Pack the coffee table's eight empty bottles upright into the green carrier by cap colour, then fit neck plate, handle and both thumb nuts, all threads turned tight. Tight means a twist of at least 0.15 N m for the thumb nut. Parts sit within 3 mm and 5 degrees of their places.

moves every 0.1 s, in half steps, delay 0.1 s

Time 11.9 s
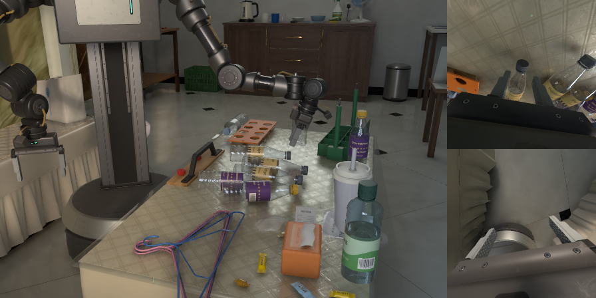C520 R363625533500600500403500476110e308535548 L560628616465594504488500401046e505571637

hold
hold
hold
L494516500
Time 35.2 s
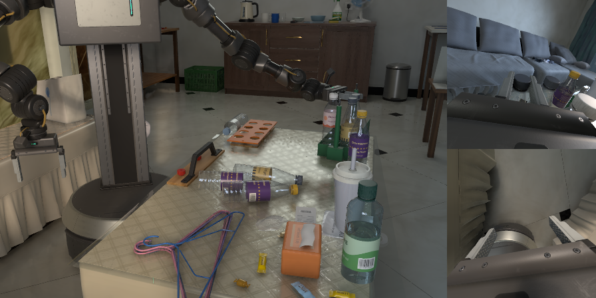C520 R363625533500600500403500476110e308535548 L628591644571499430430500429030e520556692

hold
hold
hold
hold
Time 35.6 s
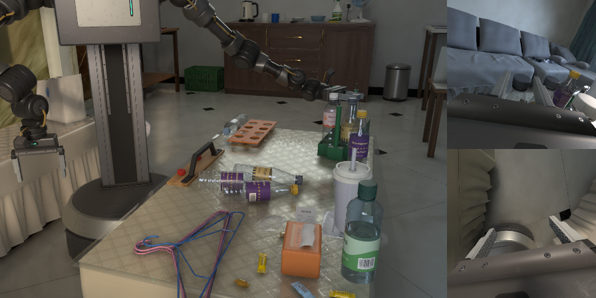C520 R363625533500600500403500476110e308535548 L628592644571499430430500429046e520556692

L499498501
L493484507501498501500
L487466512503496500500
L481446510503492500500
L477438501506490502500
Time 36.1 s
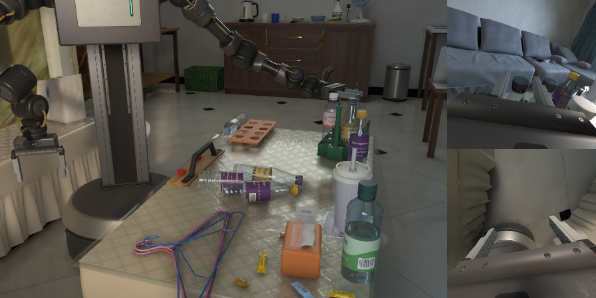C520 R363625533500600500403500476110e308535548 L626587645573501431431501427046e514557700

L476442479507488507500
L475450456509484508500
L472470438509484514500
L470486423510484516500
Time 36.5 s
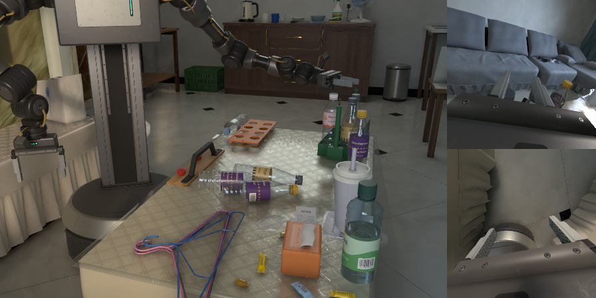C520 R363625533500600500403500476110e308535548 L622576641578507438438502422046e509558706

L468502413510486522500e502518470
L463516406512486526500e510518458
L457526406513486528500e512520447
L452534407512488529500
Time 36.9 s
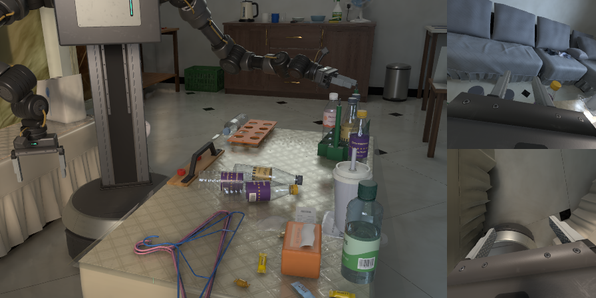C520 R363625533500600500403500476110e308535548 L614576623582524448447499415046e508563700

L448540408512490532500
L446542410512490532500
L442546411513490533500
L440548417513492533500
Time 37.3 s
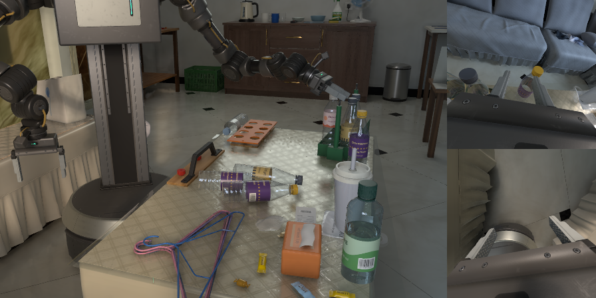C520 R363625533500600500403500476110e308535548 L603584603578546458455496411046e510568685

L437550420513492533500
L434554423513494533500
L430556425514494536500
L429556429514494536500
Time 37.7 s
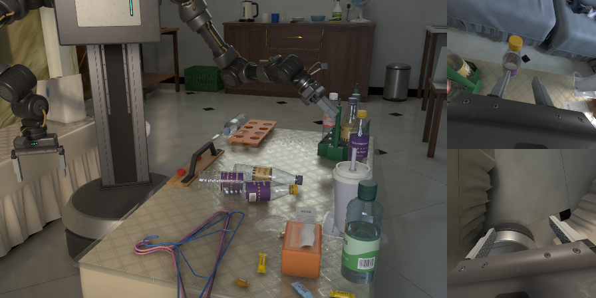C520 R363625533500600500403500476110e308535548 L588597584565570470462495408046e509573661

L428558431516494536500
L427562435516494536500
L430562441514496536500
L429566445514496536500
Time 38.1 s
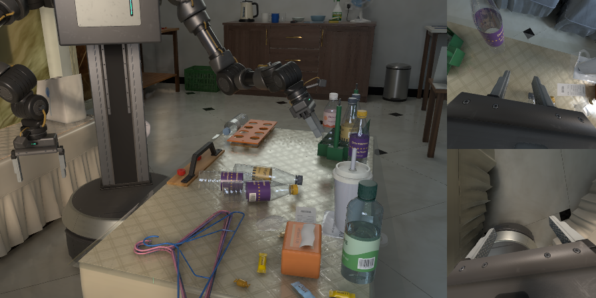C520 R363625533500600500403500476110e308535548 L574608572548586480467497406046e505573646

L435568453515496535500
L442568460515496535500
L462560474512496526500
L478548486507498519500
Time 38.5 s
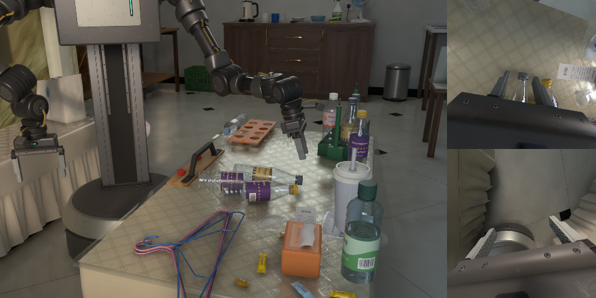C520 R363625533500600500403500476110e308535548 L559624560522597493471499404046e501570626

L491526498504500511500
L497508500502500504500
hold
hold
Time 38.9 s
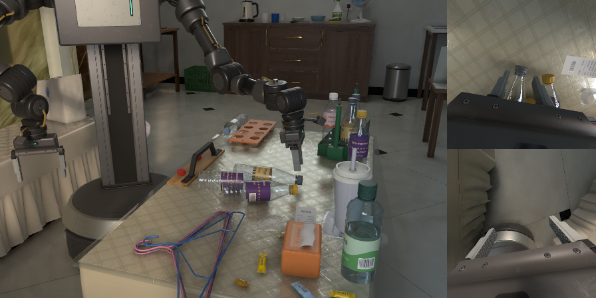C520 R363625533500600500403500476110e308535548 L557629560515599496472500404046e501568623

L504514501
L504532501
L506542500
L506544500
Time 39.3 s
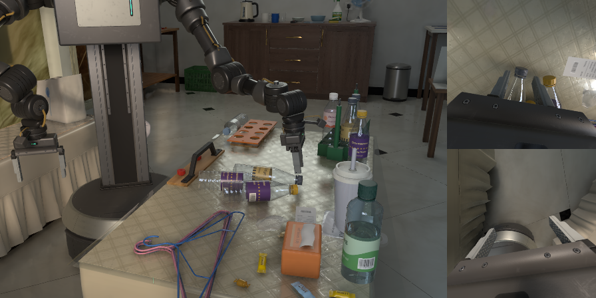C520 R363625533500600500403500476110e308535548 L558632560515599496472500404046e502567623

L504542498
L501538499
L503528500
L503520500
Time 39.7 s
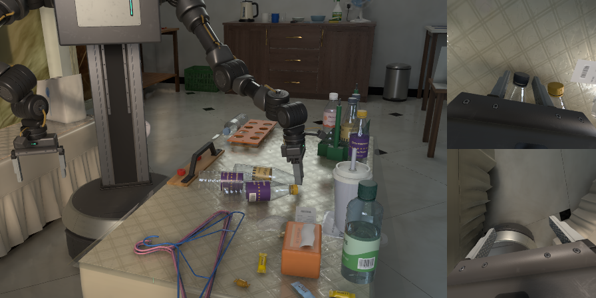C520 R363625533500600500403500476110e308535548 L559642559515599496472500404046e504564619

hold
hold
hold
L500500500500500500481
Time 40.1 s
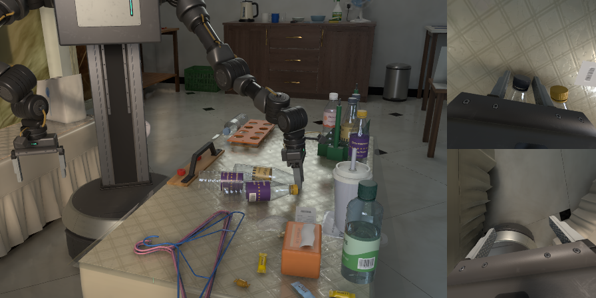C520 R363625533500600500403500476110e308535548 L559644559516599496472500404046e505564619

hold
hold
hold
L500496500
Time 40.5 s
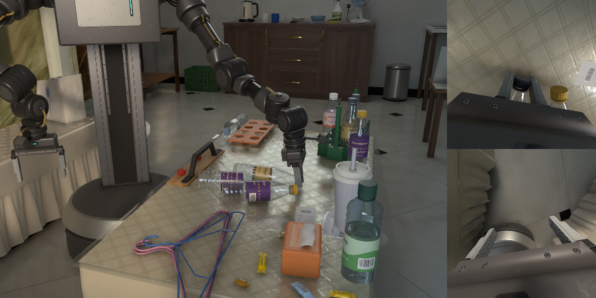C520 R363625533500600500403500476110e308535548 L559644559515599496472500404030e505564619

L500480500
L500462503500502497500
L505446512498502490500
L507438525498504485500
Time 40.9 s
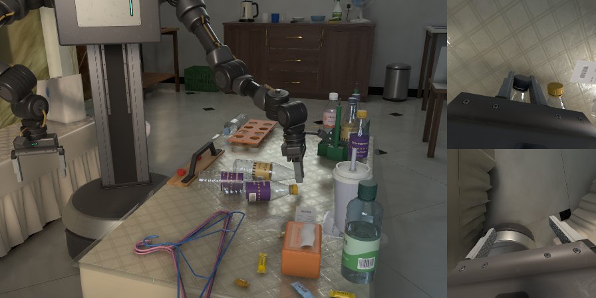C520 R363625533500600500403500476110e308535548 L559637560519598495471500404030e503567623

L511432542499506480500
L515430556499506477500
L520430571496506475500
L523430579496508475500
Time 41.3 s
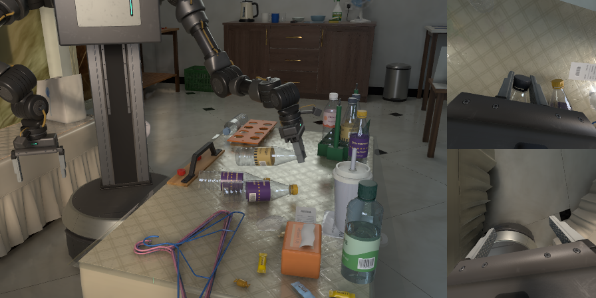C520 R363625533500600500403500476110e308535548 L562624569532595492468503405030e501573635

L526432585495508472500
L529434587495506472500
L531438589493506472500
L532440587493508472500
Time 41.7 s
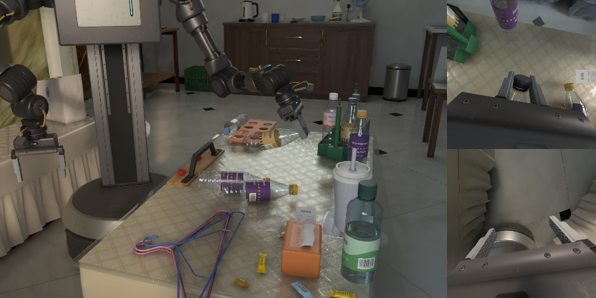C520 R363625533500600500403500476110e308535548 L568609587549586486463506407030e500578656

L534442589493508472500e499490606
L537446588493506472500e502482606
L540446591490504472500e498478608
L541448590490504472500e492472605
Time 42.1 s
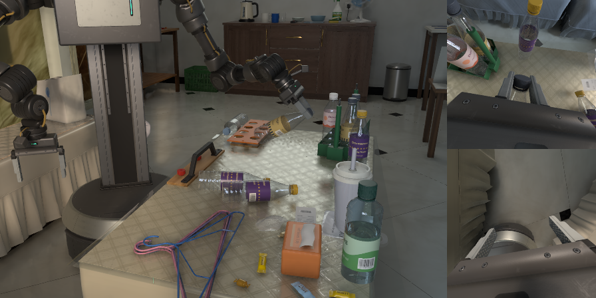C520 R363625533500600500403500476110e308535548 L576596609566571477460508409030e498575684

L542448588490506472500e489466603
L544450589490506472500
L547452589488504471500
L551452588487502470500
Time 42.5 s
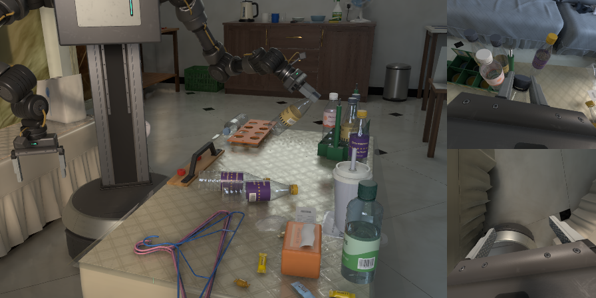C520 R363625533500600500403500476110e308535548 L584587625576557470458509410030e496570699

L554456587485502471500
L555458586485502471500
L561462586484500470500
L565464584484500470500
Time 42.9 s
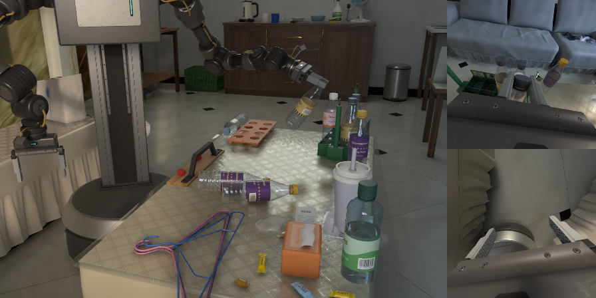C520 R363625533500600500403500476110e308535548 L596577643586536463458508410030e491565713

L571468579482498468500
L577472573482496468500
L583480563482496468500
L590488553482494468500
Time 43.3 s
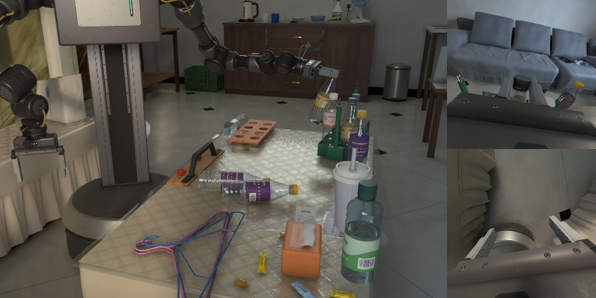C520 R363625533500600500403500476110e308535548 L615570661592507462461505408030e492564712

L591500533483494471500
L586510515484494475500
L569516497487494481500
L550516488491494489500
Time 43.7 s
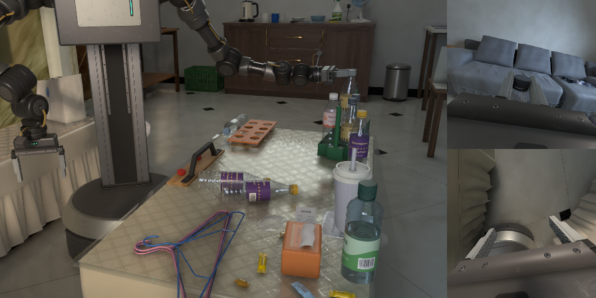C520 R363625533500600500403500476110e308535548 L631571666593487465465502406030e503565702

L526510488
L508502494499500499500
hold
hold
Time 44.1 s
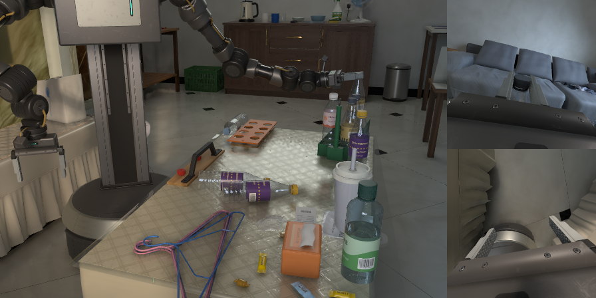C520 R363625533500600500403500476110e308535548 L636573664593483467467500406030e510565693

hold
hold
L499500499
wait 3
L504514490
L509530481
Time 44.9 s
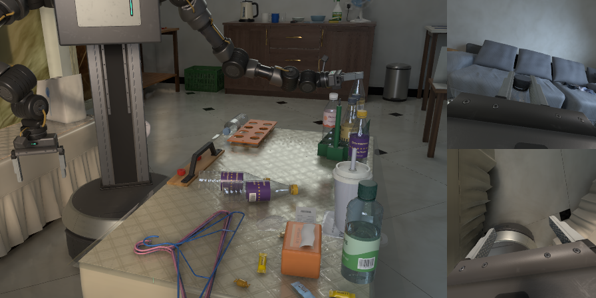C520 R363625533500600500403500476110e308535548 L636573664593483467467500406030e510565692

L507544483
L502550491
L501552499
L501548501
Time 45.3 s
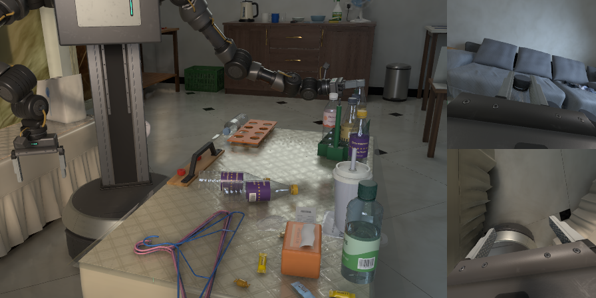C520 R363625533500600500403500476110e308535548 L637583661593482467467500406030e514565684

L500538500
L500528500
L500512500
hold
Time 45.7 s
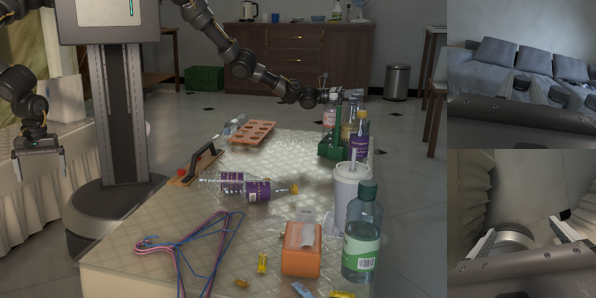C520 R363625533500600500403500476110e308535548 L637590661593482467467500406030e517564680

hold
L500500500500500500516
hold
hold
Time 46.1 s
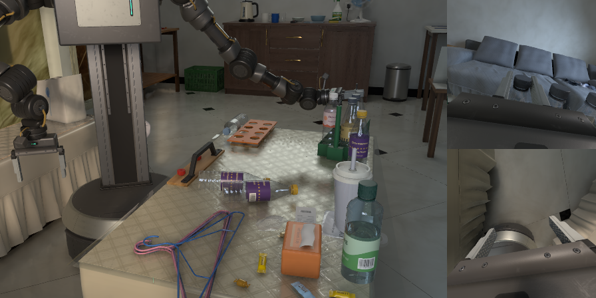C520 R363625533500600500403500476110e308535548 L637591661593483467467500406043e517564680

hold
L497496500
L490484502500500503500
L480468501498502506500
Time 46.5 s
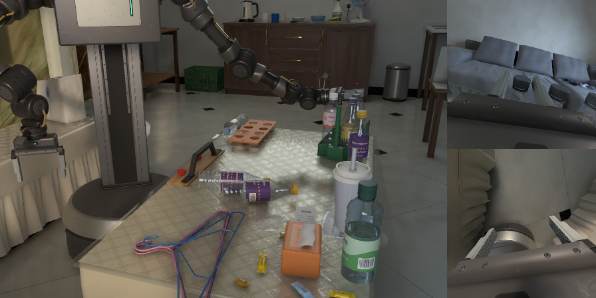C520 R363625533500600500403500476110e308535548 L637590661593483467467500406046e517564680

L474452493498504509500
L470446479497506513500
L467448455496506520500
L462452434496508526500
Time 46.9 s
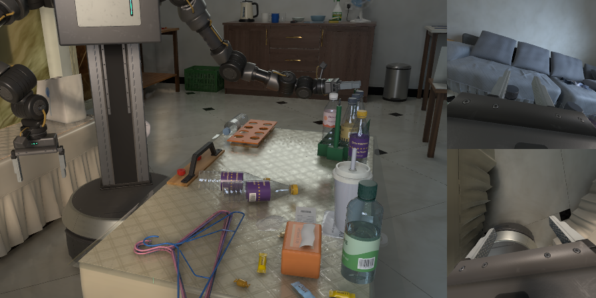C520 R363625533500600500403500476110e308535548 L630579656593492464464494407046e505568693

L455464415497508527500e479502524
L452478404499508531500e488502511
L450492402499506531500
L449500401502506531500
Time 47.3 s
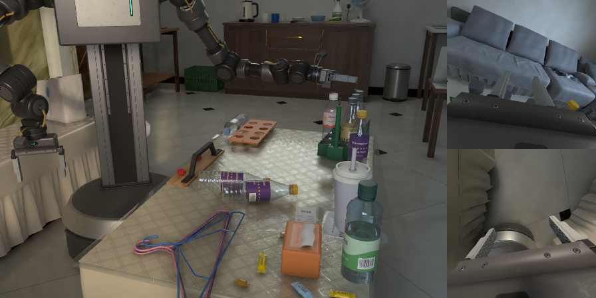C520 R363625533500600500403500476110e308535548 L620574637591512460462484409046e501569695

L446510401502504531500
L443514404503502530500
L442522406503502530500
L442526406505502528500
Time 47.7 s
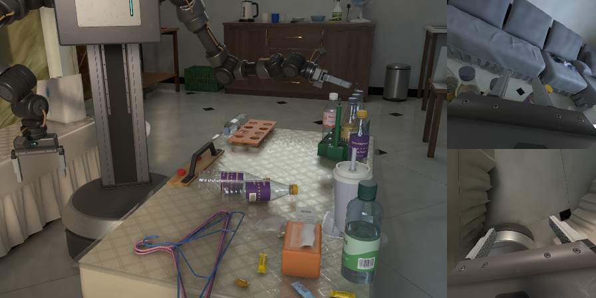C520 R363625533500600500403500476110e308535548 L608577617585533459464478409046e501573687

L440530407506500529500
L438532410506500529500
L438534413506500529500
L438536413505498528500
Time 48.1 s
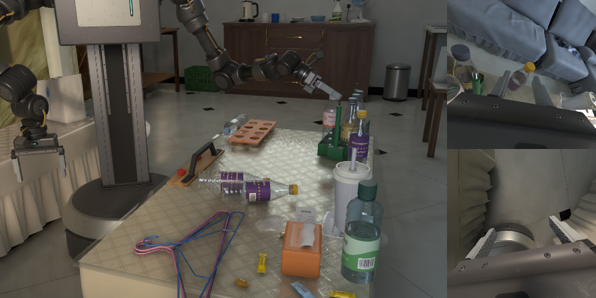C520 R363625533500600500403500476110e308535548 L596583600577549460469475408046e501575677

L437540415505496528500e502506435
L435544416507496528500e503502436
L436544419507498528500e501500432
L436546419506496529500
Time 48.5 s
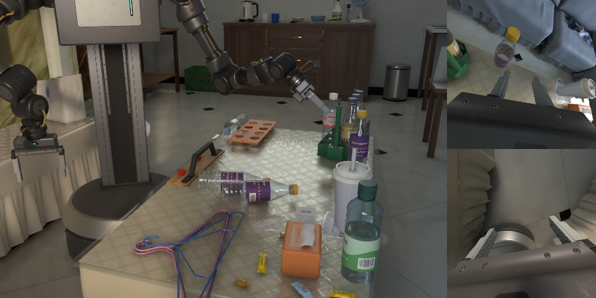C520 R363625533500600500403500476110e308535548 L582592582567566465476474406046e501577664

L436548419506494529500
L436550422506494529500
L434554423506494529500
L437556426506494529500
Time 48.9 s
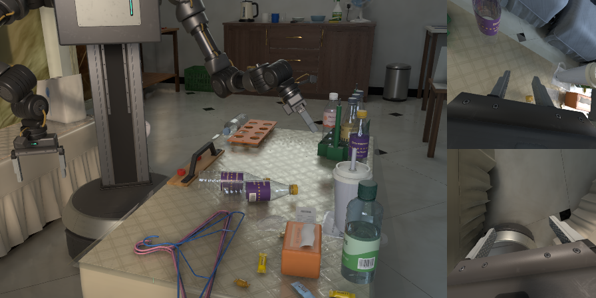C520 R363625533500600500403500476110e308535548 L567604563550582472487475404046e499576643

L438562429508492531500
L441566431508492531500
L445570435508490534500
L454572446508490534500
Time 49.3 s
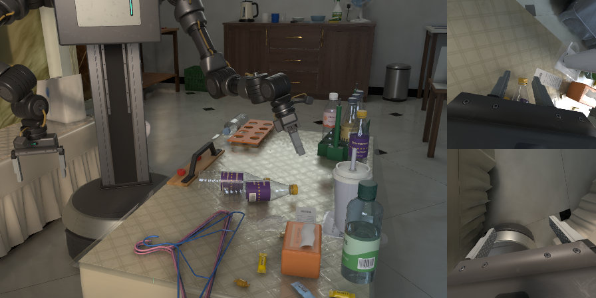C520 R363625533500600500403500476110e308535548 L555616550534592479497478402046e496574630

L469562462506492527500
L483546480503494518500
L494524492502496510500
hold
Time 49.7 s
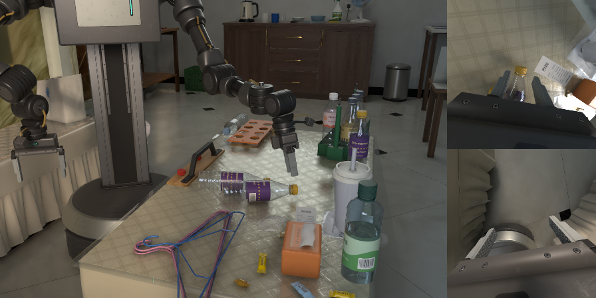C520 R363625533500600500403500476110e308535548 L550628543518597484507483402046e494567614

hold
hold
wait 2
L500500503
hold
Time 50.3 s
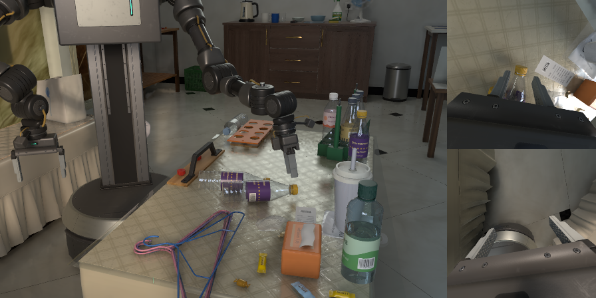C520 R363625533500600500403500476110e308535548 L550628543518597485507483402046e494567614

hold
hold
L504516498
L505532497
L507542495
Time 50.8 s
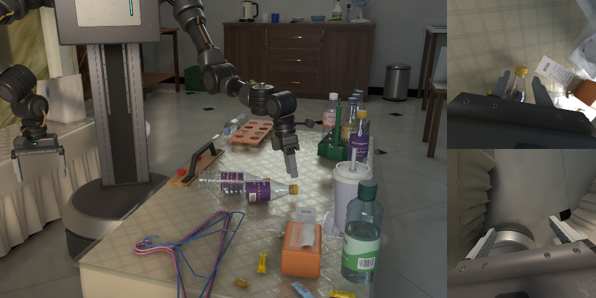C520 R363625533500600500403500476110e308535548 L550631543518597485507483402046e495566613

L507544493
L505542491
L504538493
L502530494
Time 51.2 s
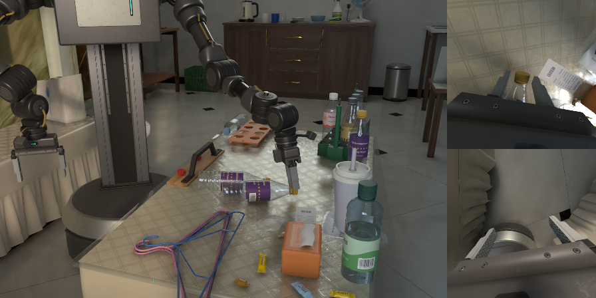C520 R363625533500600500403500476110e308535548 L551640542518597485507483402046e497561608

L503520497
hold
hold
hold
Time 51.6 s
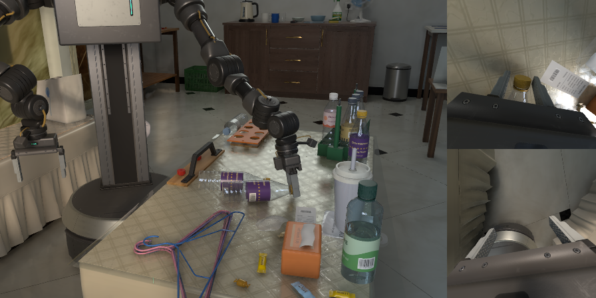C520 R363625533500600500403500476110e308535548 L552644541518597485507483402046e499559606

L499500501499500501481
hold
L500500500500500500500
hold
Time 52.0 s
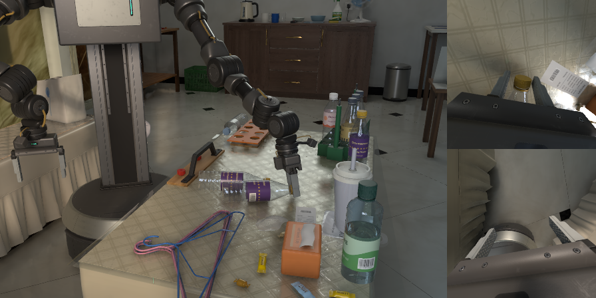C520 R363625533500600500403500476110e308535548 L552644541518597484507483402039e499559607

hold
hold
L500496500
L500478500
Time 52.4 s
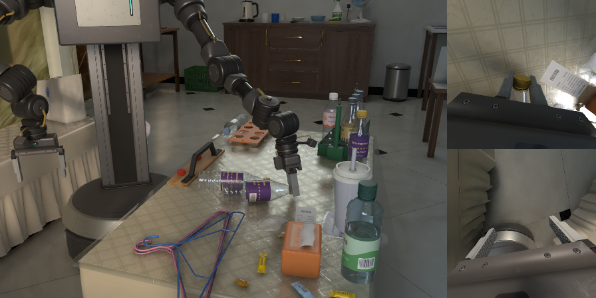C520 R363625533500600500403500476110e308535548 L552643541518597484507483402030e499559607

L500458500
L502436504501500499500
L506424511501502496500
L513414525501502493500
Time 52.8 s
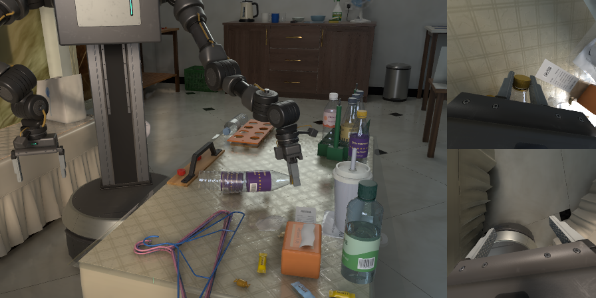C520 R363625533500600500403500476110e308535548 L552633542519597484507483402030e496563610

L522410541502504489500
L531416559502508483500
L539428574503510476500
L544442587503510473500
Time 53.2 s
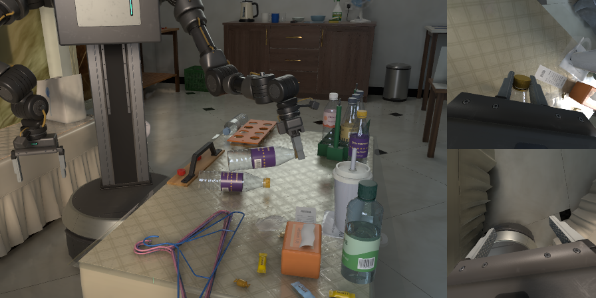C520 R363625533500600500403500476110e308535548 L559613554531594484499484401030e497571626

L544452592503510473500
L544460598502510470500
L543464599501510469500
L543468602501510469500
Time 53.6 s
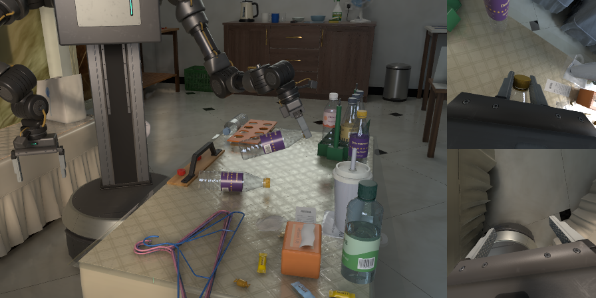C520 R363625533500600500403500476110e308535548 L568604574549585482488486402030e501576648

L540470602501512469500e513502624
L537472600499512467500e512492628
L537470603499510467500e505484630
L534468600498510469500e501474626
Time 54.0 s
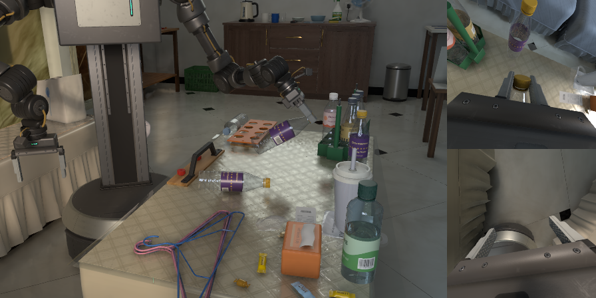C520 R363625533500600500403500476110e308535548 L575599593564574477478489403030e502576668

L533468601497510468500e501464629
L533466601497510468500
L532464603495510466500
L532460600495508466500
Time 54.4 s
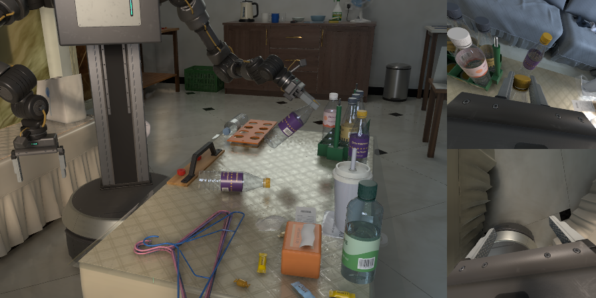C520 R363625533500600500403500476110e308535548 L582591614577557470469493405030e502570695

L530460602495508466500
L530458599494506465500e461462580
L531456597491506465500
L533454593489506464500
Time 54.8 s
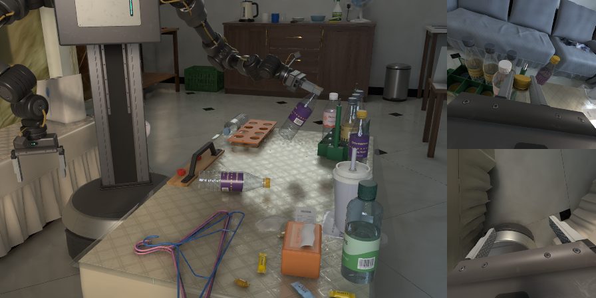C520 R363625533500600500403500476110e308535548 L590581638587531462461497408030e493559719

L537454588489504464500
L542456577488502462500
L548462561486500464500
L556476539487496467500
